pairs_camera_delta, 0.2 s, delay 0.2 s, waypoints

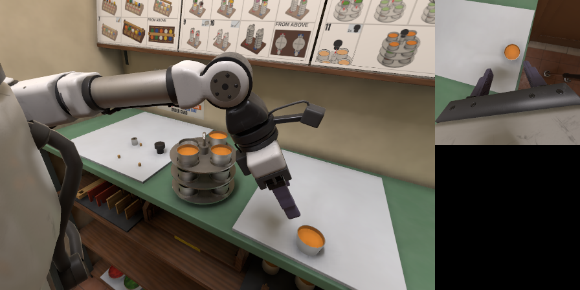R 122 88 367, 48 79 38, -8 47 -88, 66. Camera 364, 5 -88 -48

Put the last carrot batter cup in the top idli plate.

position x=+48 y=+48 z=-4 rotation rx=+0.1 ry=+3.7 rz=+1.8
